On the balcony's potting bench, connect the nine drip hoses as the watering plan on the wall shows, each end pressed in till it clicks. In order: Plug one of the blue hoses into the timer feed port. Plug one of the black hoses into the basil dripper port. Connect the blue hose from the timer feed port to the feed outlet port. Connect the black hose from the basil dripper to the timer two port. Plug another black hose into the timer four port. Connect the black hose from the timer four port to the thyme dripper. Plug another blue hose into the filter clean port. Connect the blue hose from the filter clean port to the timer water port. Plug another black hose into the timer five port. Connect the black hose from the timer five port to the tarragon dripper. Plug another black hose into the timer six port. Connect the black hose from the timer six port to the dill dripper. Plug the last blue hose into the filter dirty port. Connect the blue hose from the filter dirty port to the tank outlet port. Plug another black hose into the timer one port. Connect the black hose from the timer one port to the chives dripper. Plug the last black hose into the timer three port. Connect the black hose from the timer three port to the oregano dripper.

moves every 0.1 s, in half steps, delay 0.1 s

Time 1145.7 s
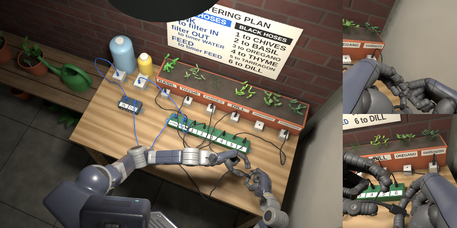C564 R576824331444571543561500579001t517535606i519556608m506545563r490543556l478542551e555842242 L571811334570544443437499422028t515475624i524432625m506432625r491460566l479461559e458838357

hold
hold
L499506496504498501500t500496500i500504500m500503500
Rt502507497 L501514492506496501500t500496499i499502499m500502499
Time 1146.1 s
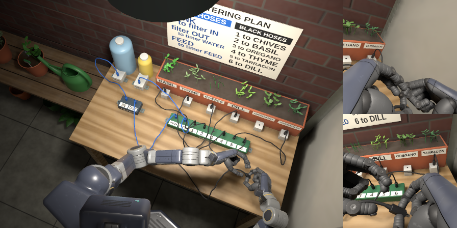C564 R576824331444571543561500579001t517535606i519556608m506545563r490543556l478542551e555842242 L570811335570544443437499422028t515475624i524432625m506432625r491460566l479461559e458838357

L502516490508496501500t500497500i500503500m500503500
L501516492508496501500t500497500i500501500m500501500
L501516492508494503500t500497500i500502500m500501500r499500498l500500498
L501516494506494503500t500499500i500501500r499500500l500501500e502498498
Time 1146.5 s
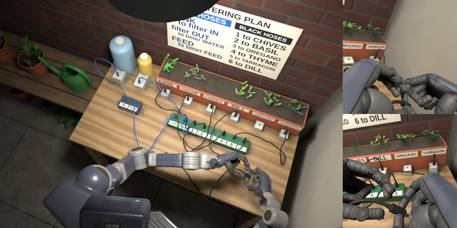C564 R576824331444571543561500579001t517535606i519556608m506545563r490543556l478542551e555842242 L571816333571548449440503420020t515470624i524435625m506435625r491460566l479461559e459840355

L501510496504498501500t500502500l500500501e500498502
Lt500502500r500500501
hold
hold
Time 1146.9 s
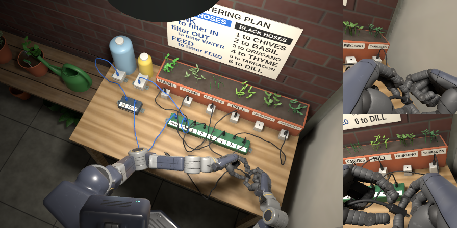C564 R576824331444571543561500579001t517535606i519556608m506545563r490543556l478542551e555842242 L572818332571550451441504419021t515471624i524436625m506435625r490460566l479461560e459840355

Lt500496500i500505500m500504500
hold
Lt500496500i500505500
Lt500496500i500505500m500504500
Li500505500m500504501
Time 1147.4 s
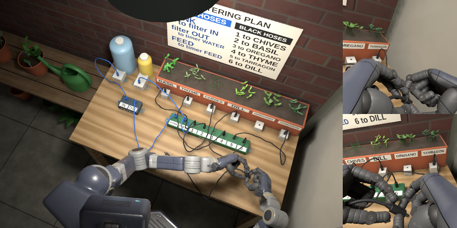C564 R576824331444571543561500579001t517535606i519556608m506545563r490543556l478542551e555842242 L572818332571550451441504419013t515467624i524440625m506439625r490460566l479461560e459839355

Lt500496500i500505500m500504501
Lt500496500i500506500m500505500
Lt500496500i499506500m500506500
Lt500501500m500506500
